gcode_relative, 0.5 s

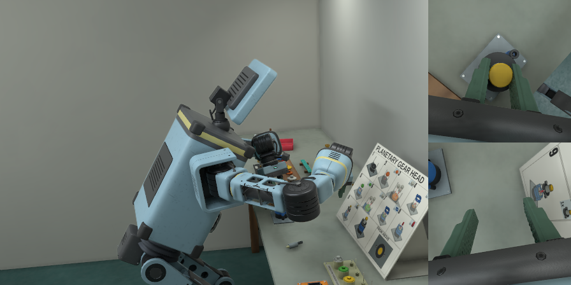R 470 -235 934, 6 48 -87, 98 -18 -3, 59. L 334 -86 895, 15 -41 -90, -94 -34 0, 25. Base. Camera -234 -1737 1645, 18 94 -29, 97 -22 -8

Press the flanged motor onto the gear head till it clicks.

T2 G91 G1 X0.5 Y0.1 Z-10.8 A0.0 B0.0 C0.0 S0.9
